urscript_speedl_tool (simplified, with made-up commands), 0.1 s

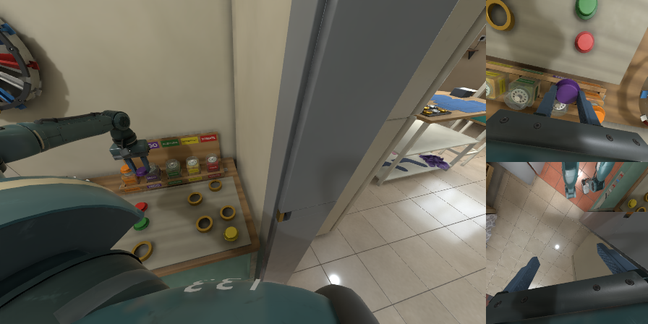R 354 102 86, 0 100 0, -88 0 48, 110. L -408 445 483, 0 100 -2, -97 0 -24, 38. Base. Head 29 40. Camera 1392, 0 64 76, 100 0 0

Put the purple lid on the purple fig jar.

right: speedl(in_tool([0.000, 0.000, 0.000, 0.00, 0.00, 0.00]), a=5)
right: rq_move(0)
left: speedl(in_tool([-0.139, -0.035, 0.007, 0.00, 0.00, 0.00]), a=5)
left: rq_move(189)
set_base([0.000, 0.000, 0.00])
set_head([0.00, 0.00])
